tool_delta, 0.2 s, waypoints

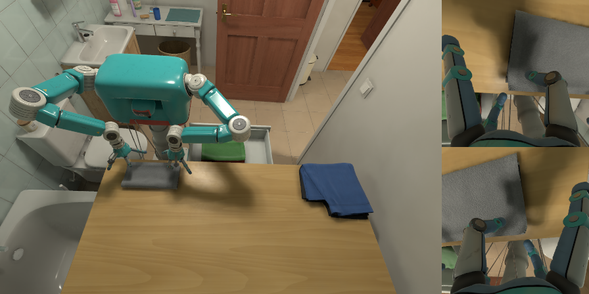R -437 978 567, 9 98 -14, -54 17 82, 46, tips 0 -30 123, 96 0 108, 0 30 123, -95 0 110. L -190 979 559, -9 99 -13, -59 -16 -79, 47, tips 0 30 123, 96 0 108, 0 -30 123, -96 0 108. Base. Camera 1881, 4 82 57, 100 -4 0

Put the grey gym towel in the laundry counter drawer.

R497500488500501505501t500500500i500500500m500500501r498500498 L496500490499501495501t500501500i500500500m500500499r501500501 B500500500
